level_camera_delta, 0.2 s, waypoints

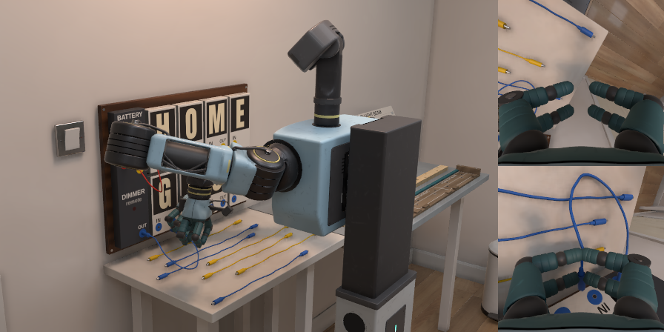R -204 687 1644, -34 87 -37, -55 -50 -67, 0, tips 19 -4 107, 19 6 108, -19 10 107, -19 -9 107. L -137 608 1393, -11 99 -11, -23 -14 -96, 18, tips 19 17 109, 19 -17 109, -19 -17 109, -19 17 109. Base. Camera 741, 0 27 96, 100 -1 0

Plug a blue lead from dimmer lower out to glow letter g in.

R485495490t500513488i500479478m500480481r500520481 L500500500500500500501t500500501i500499500m500500500r500501500 B500500500
